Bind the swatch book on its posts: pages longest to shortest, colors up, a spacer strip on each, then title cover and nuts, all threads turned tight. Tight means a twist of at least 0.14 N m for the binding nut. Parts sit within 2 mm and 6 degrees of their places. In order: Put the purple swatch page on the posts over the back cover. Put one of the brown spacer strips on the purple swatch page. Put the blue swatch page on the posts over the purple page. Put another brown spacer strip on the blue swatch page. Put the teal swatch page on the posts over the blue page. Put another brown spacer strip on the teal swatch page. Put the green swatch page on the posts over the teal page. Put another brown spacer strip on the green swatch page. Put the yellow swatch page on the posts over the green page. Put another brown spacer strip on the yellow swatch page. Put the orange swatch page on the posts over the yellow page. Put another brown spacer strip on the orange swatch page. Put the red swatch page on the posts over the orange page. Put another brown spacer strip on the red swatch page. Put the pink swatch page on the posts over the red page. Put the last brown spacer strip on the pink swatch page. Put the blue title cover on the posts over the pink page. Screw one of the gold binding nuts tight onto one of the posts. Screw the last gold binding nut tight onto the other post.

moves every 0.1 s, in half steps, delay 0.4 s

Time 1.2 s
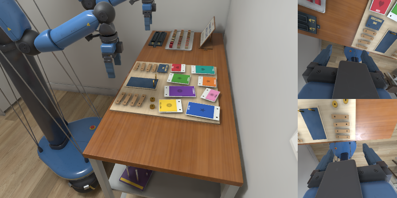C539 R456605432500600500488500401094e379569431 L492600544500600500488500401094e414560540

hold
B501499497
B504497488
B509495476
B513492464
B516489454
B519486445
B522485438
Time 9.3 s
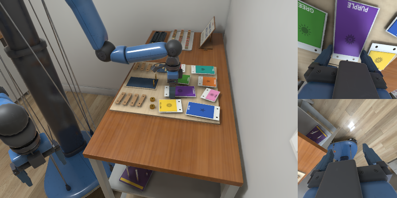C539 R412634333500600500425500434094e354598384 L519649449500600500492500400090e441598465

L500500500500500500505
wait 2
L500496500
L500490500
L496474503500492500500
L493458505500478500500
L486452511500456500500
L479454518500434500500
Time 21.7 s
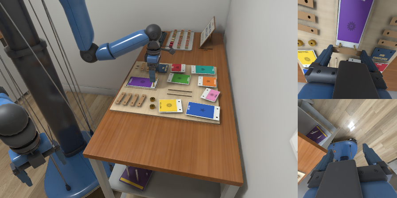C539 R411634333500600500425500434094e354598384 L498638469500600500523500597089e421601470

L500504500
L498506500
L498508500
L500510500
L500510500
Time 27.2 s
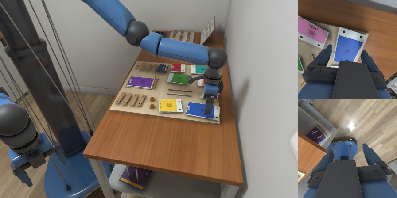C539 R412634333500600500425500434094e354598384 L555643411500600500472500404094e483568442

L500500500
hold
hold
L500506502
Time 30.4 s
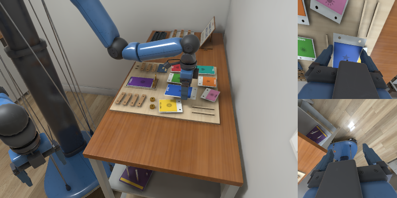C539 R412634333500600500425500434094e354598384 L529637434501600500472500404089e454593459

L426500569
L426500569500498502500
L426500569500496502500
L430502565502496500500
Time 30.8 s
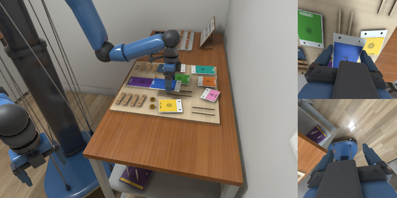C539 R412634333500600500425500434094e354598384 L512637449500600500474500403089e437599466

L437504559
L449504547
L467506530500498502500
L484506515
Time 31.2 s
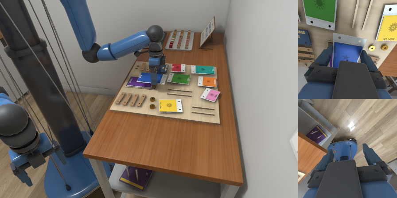C539 R412634333500600500425500434094e354598384 L496637464500600500476500403089e419601470

L497504507
L500502502
hold
hold
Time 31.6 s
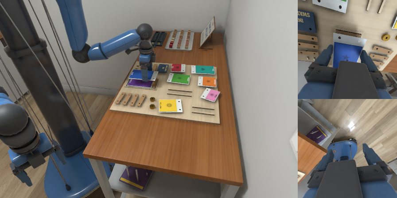C539 R411634333500600500425500434094e354598384 L488638471500600500477500403089e411601470

hold
L500502500
L500506500
L500508500
L500508500
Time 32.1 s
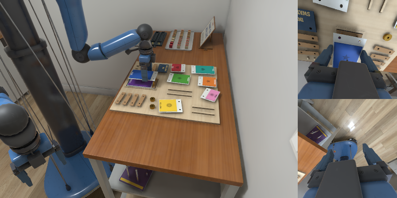C539 R411634333500600500425500434094e354598384 L488638471500600500477500403089e411601470

L500508500
L498510500
L498510500
L500510500
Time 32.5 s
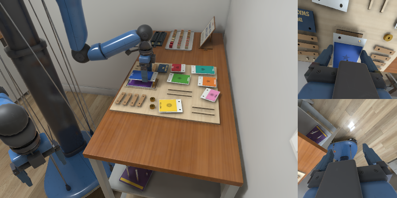C539 R412634333500600500425500434094e354598384 L488640471500600500477500403089e411601470

L500510500
L500510500
L500508500
L500508500
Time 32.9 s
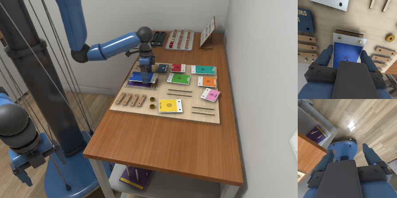C539 R411634333500600500425500434094e354598384 L488642471500600500477500403089e410601470

L500510500
L500510500
L500508500
L500508500
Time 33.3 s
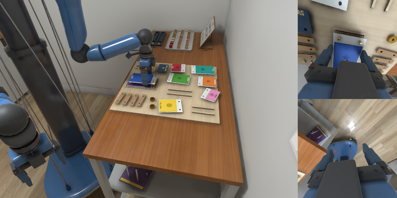C539 R412634333500600500425500434094e354598384 L488644471500600500477500403089e410601470

L500510502
L500510502
L500510500
L500508500500500500510
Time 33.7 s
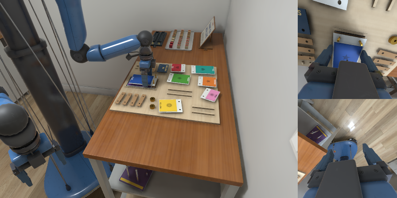C539 R412634333500600500425500434094e354598384 L488647471500600500477500403089e409601470

L500506500
hold
hold
hold
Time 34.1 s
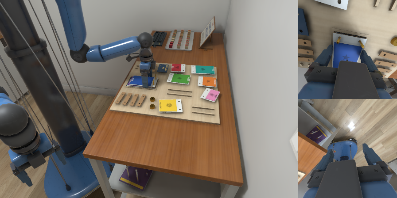C539 R411634333500600500425500434094e354598384 L488649471500600500477500403089e409601470

hold
L500494500
L500486500
L500472500
L500460500
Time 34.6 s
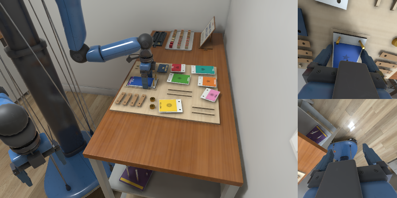C539 R411634333500600500425500434094e354598384 L488650471500600500477500403094e409601470

L499454496500502500500
L498456486
L492470465500502500500
L484484444500504500500
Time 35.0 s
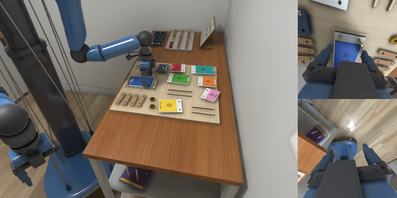C539 R411634333500600500425500434094e354598384 L488644471500600500477500403094e410601470

L474494427500504500500
L464500421500504500500
L455504426498506500500
L445508436498506500500
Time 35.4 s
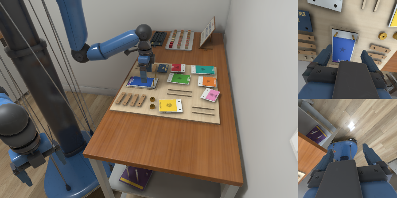C539 R412634333500600500425500434094e354598384 L487637466500600500476500403094e411601470

L435512448498506500500
L424516458498506500500
L418518469
L419518479500504500500
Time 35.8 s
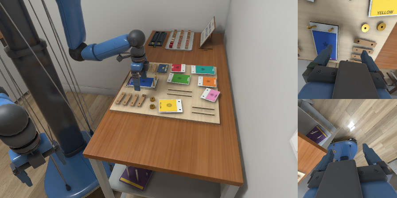C539 R412634333500600500425500434094e354598384 L477638448500600501471501404094e405600475

L436518491
L455516497498504502500
L478514500
L492510499
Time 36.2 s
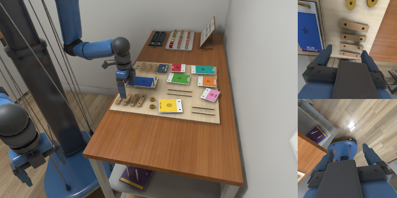C539 R411634333500600500425500434094e354598384 L460641440501600501468501405094e396597486

L498506498
hold
L500500500
hold
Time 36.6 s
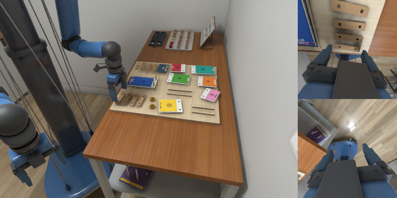C539 R411634333500600500425500434094e354598384 L454644440500600500466500406094e393595491

hold
L500508500
L502514500
L500518500
L500520500500500498496
L500514500
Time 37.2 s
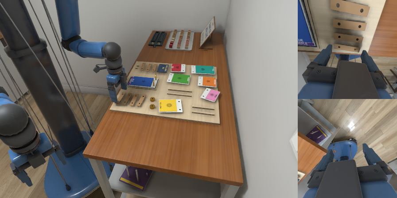C539 R411634333500600500425500434094e354598384 L454645440500600500466500406094e393595491

L500508500
L500502500500500500496
L500500500500500500496
hold
